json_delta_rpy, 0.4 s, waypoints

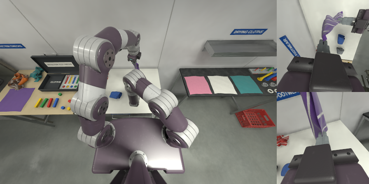R 495 0 1085, 96 -13 -25, -14 -99 0, 3. L 541 31 1281, 29 1 -96, -90 34 -27, 2. Base. Head 0 60. Camera 10 1 1762, 50 0 -87, 0 -100 0

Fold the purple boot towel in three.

{"right": {"position": {"x": 0.0, "y": -12.8, "z": 6.0}, "rotation": {"roll": -5.5, "pitch": 0.3, "yaw": 4.5}, "grip": 0.00}, "left": {"position": {"x": -0.6, "y": 0.8, "z": 0.1}, "rotation": {"roll": -0.5, "pitch": 0.1, "yaw": 1.0}, "grip": 0.03}, "base": {"forward": 0.1, "left": 0.0, "turn_left": 0.0}}
